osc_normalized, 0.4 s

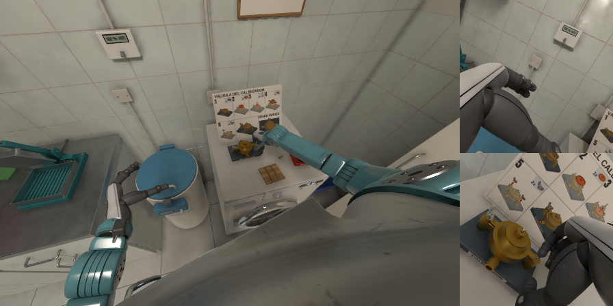R 496 -391 109, 5 -1 -100, 98 -18 5, 21, tips 16 21 107, 17 71 107, 6 44 74. L 388 79 334, 54 -77 -33, -84 -54 -12, 96, tips 15 12 123, 21 -106 124, 4 -106 125. Base. Camera 86 -33 724, 56 -27 -78, -44 -90 0

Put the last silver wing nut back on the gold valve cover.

[-0.224, -0.485, -0.189, 0.007, 0.010, 0.004, 0.66, 0.002, 0.040, -0.006, 0.003, -0.027, -0.005, 0.000, 0.000, -0.008, 0.000, 0.000, 0.000, 0.000, 0.000, 0.000, -1.00, 0.000, 0.000, 0.000, 0.000, 0.000, 0.000, 0.000, 0.000, 0.000, 0.000, 0.000, 0.000]
